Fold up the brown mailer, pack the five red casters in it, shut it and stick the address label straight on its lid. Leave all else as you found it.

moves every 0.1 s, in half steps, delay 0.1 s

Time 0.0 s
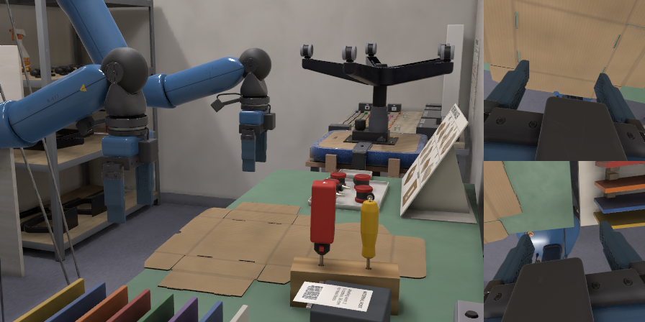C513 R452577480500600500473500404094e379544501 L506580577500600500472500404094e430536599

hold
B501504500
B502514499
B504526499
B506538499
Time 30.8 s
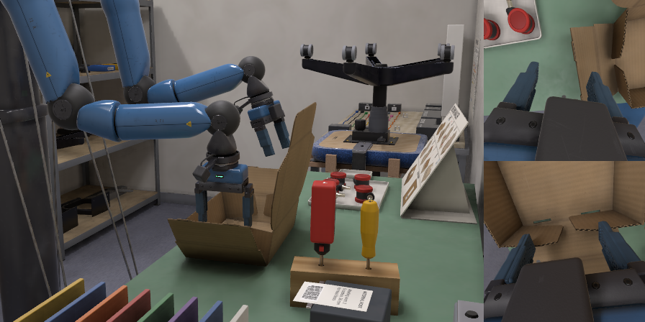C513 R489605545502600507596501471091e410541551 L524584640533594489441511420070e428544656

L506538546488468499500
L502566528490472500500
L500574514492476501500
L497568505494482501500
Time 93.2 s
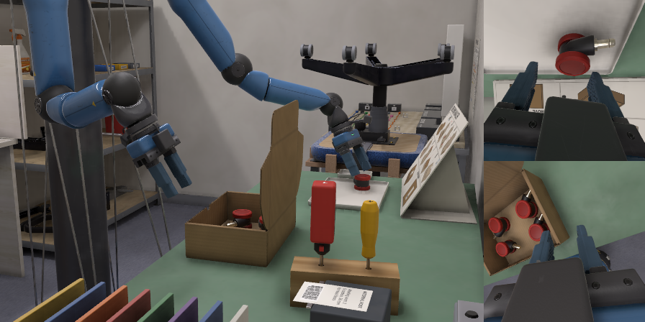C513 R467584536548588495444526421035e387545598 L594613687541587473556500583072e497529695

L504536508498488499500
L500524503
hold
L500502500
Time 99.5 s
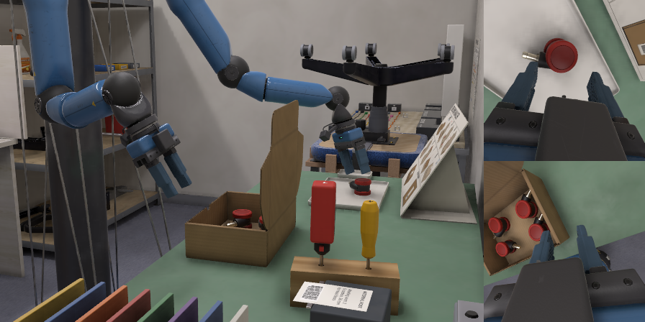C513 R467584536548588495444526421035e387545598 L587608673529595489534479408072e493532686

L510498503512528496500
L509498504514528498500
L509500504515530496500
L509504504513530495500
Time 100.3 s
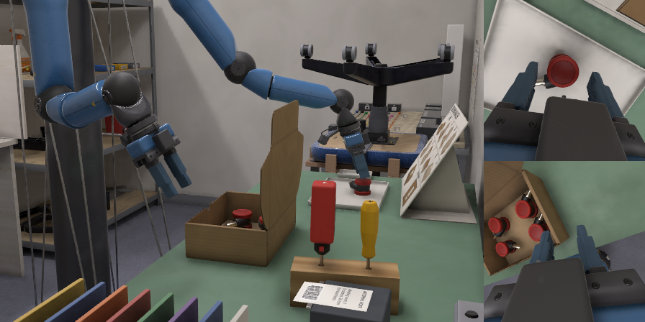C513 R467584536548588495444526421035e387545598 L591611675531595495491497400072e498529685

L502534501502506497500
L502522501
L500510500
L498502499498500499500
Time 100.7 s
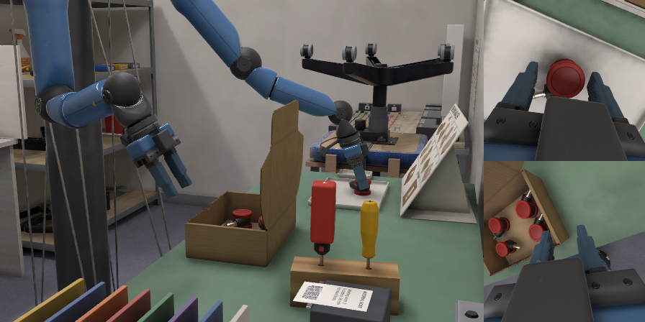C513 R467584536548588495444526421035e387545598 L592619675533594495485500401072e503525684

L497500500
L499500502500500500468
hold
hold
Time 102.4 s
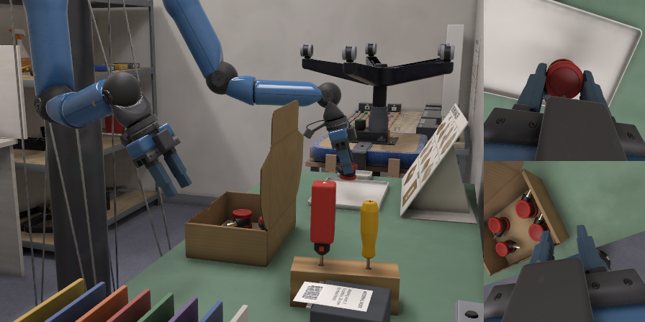C513 R467584536548588495444526421035e387545598 L576604665528596495473503404049e482537682

L407486444508528506500
L407484444505530506500
L408480442504532505500
L412478440502534504500
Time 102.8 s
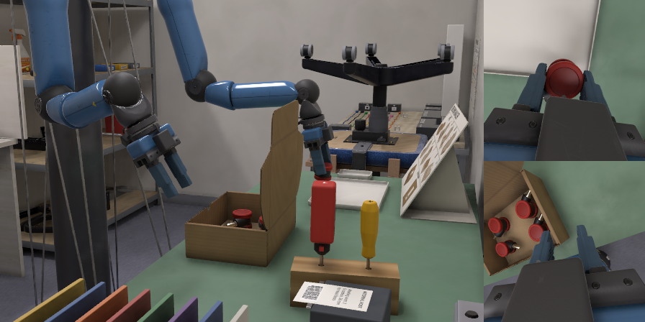C513 R467584536548588495444526421035e387545598 L553601651523597496452508413049e464543682

L415478437500534503500
L417476431499532504500
L421476424497532505500
L427476419493530503500
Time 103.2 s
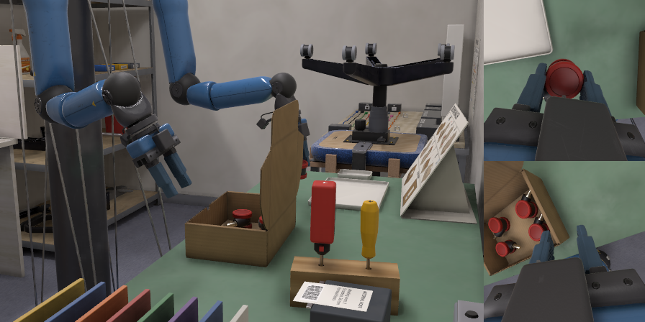C513 R467584536548588495444526421035e387545598 L535595637519598491431507427049e454545684

L433478415490530503500
L436484410490530503500
L440490406492528501500
L442496402490528500500
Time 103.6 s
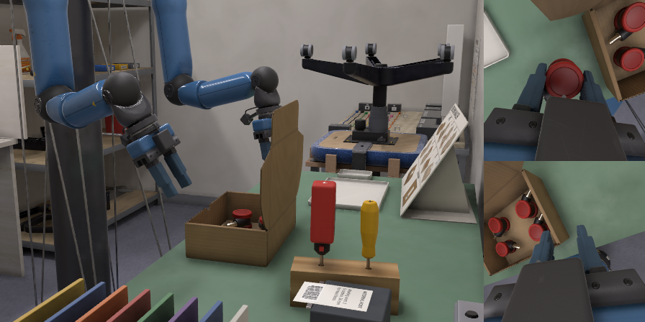C513 R467584536548588495444526421035e387545598 L521592621515597483418503442049e453545683

L446506400489528502500
L450514401492528501500
L452522402493528500500
L456530403493528500500
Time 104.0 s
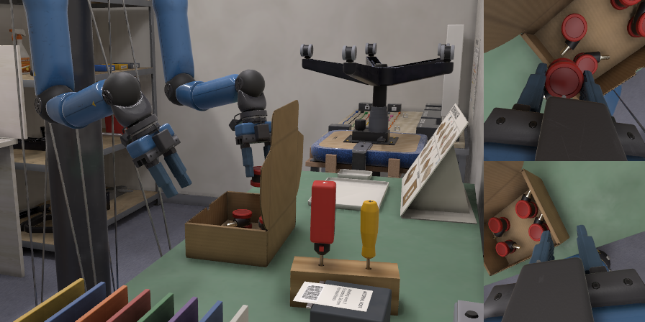C513 R467584536548588495444526421035e387545598 L509593600510596474408499460049e454544678

L458540407494528498500
L461550413494526498500
L471562433496520499500
L482568456496516499500
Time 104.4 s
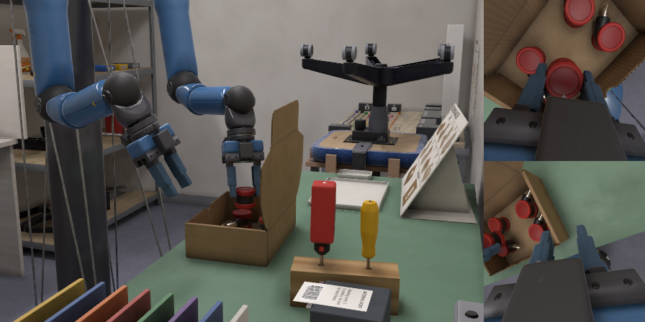C513 R467584536548588495444526421035e387545598 L500602580505595469402499480049e458542668

L492562477497510498500
L499550492
L500534497498502499500
L500520497498502499513
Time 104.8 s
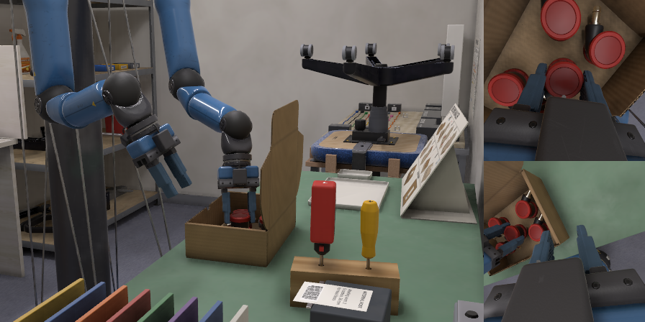C513 R467584536548588495444526421035e387545598 L497615574504594467401499488049e460540662

L500510500
hold
hold
hold
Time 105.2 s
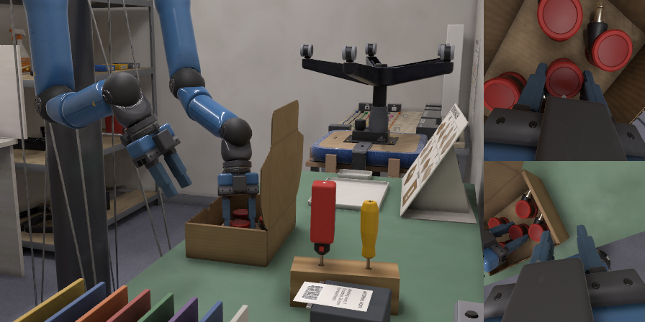C513 R467584536548588495444526421035e387545598 L497618573504594466401500489061e460540661

hold
hold
hold
L500478500499498502473
L500454503499492502500
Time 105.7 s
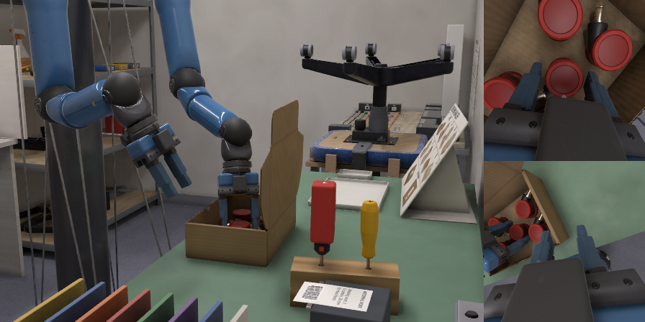C513 R467584536548588495444526421035e387545598 L497616573504594466401499488062e460540662

L506438519499484502500
L511434540496474502500
L517450559495468504500
L521470567495466504500
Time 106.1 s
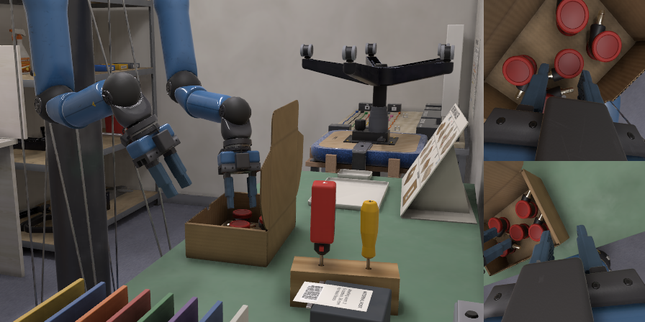C513 R467584536548588495444526421035e387545598 L500603581508593464405497470035e456543672

L525480569496464502500
L526482567498464503500
L528478561495464504500
L530474558495464504500
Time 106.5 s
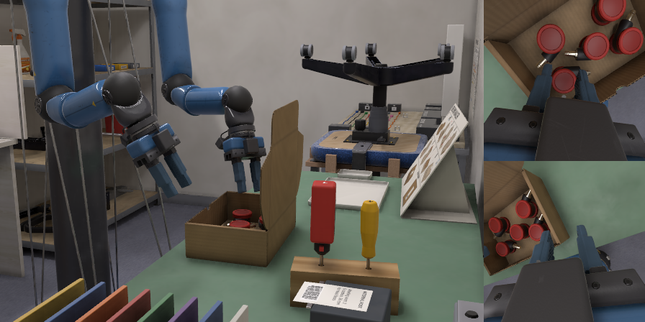C513 R467584536548588495444526421035e387545598 L505599594515592464414494449035e452545680

L527472559495466504500
L526472560493466503500
L521476564492466504500
L516478570492466504500
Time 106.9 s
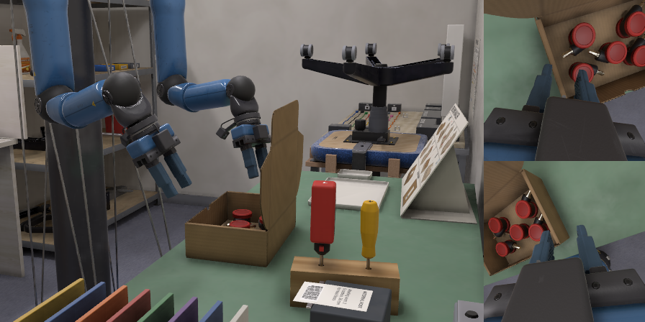C513 R467584536548588495444526421035e387545598 L511593608521591464431488428035e447545688

L515480572490466503500
L513478571490466503500
L515476565490466503500
L517474559490466503500
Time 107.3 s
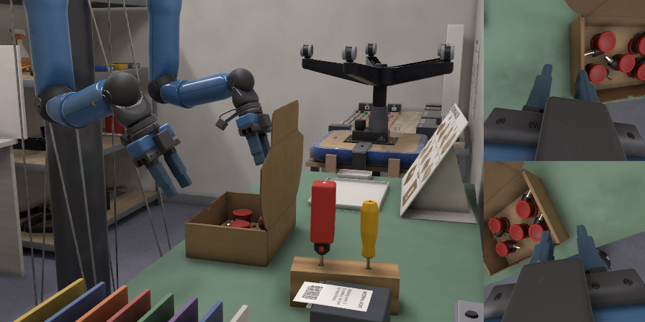C513 R467583536548588495444526421035e387545598 L515587625529589464456479413035e437545697

L516476546490472503500
L512478531493480503500
L508488516497488500500
hold
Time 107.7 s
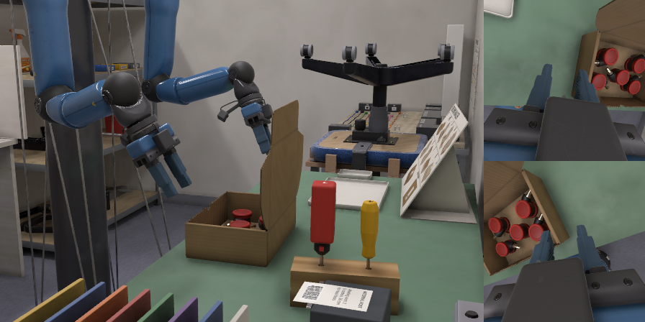C513 R467584536548588495444526421035e387545598 L518583633533587464471473408035e433544698

hold
hold
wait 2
L500498500 B500497504
B500488515
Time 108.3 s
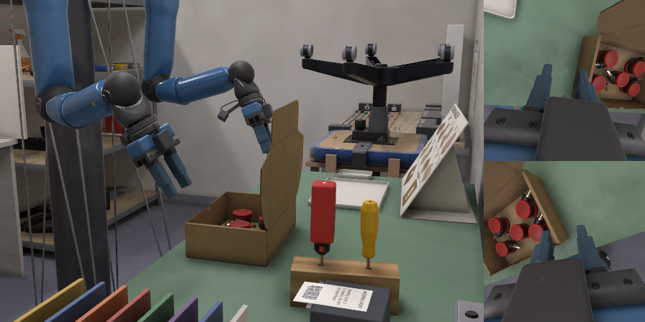C513 R467584536548588495444526421035e387545598 L518583632533587465471474408035e433544698

B500476529
B500465542
B500458551
B501454555
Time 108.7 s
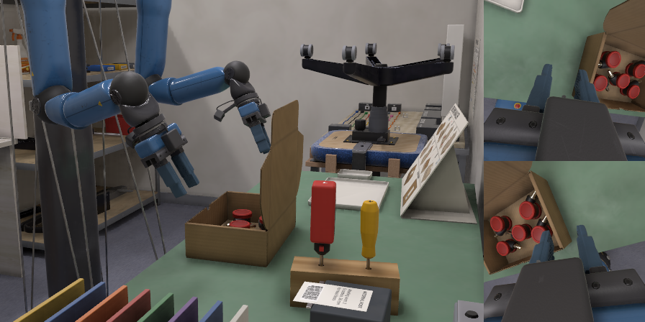C513 R472583535548588498451525416035e386545589 L515583635536587467479473406035e424544693

B501454555
B501459551
B501467542
B500477529
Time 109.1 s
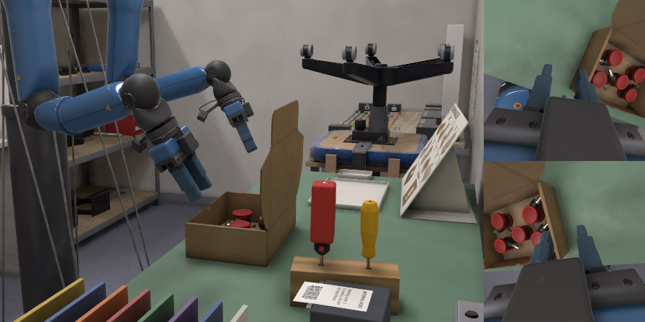C513 R481584530548588508467526409035e388545568 L505583637542587475496474404035e405544677

B500490514
hold
hold
hold
